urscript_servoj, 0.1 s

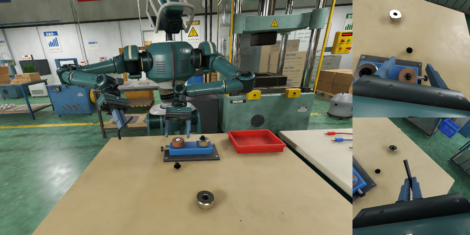R joints 68 73 -78 125 -131 44 -169, 500 -236 206, 70 30 -65, 65 -65 40, 7. L joints 70 18 -98 116 -156 83 92, 426 -33 111, 64 -20 -74, -25 -97 4, 80. Torso joints 475. Base. Camera 1091 -116 434, -93 11 -34, 14 99 -5
servoj([1.1855, 1.2786, -1.3567, 2.1809, -2.2878, 0.7758, -2.9580]) # right
rq_move(239) # right
servoj([1.2187, 0.3095, -1.7129, 2.0324, -2.7161, 1.4488, 1.5994]) # left
rq_move(69) # left
set_torso([0.475])
set_base([0.000, 0.000, 0.0000])

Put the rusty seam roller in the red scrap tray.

servoj([1.1852, 1.2799, -1.3568, 2.1802, -2.2868, 0.7737, -2.9591]) # right
rq_move(255) # right
servoj([1.3223, 0.2916, -1.8933, 2.1182, -2.8496, 1.4477, 1.7589]) # left
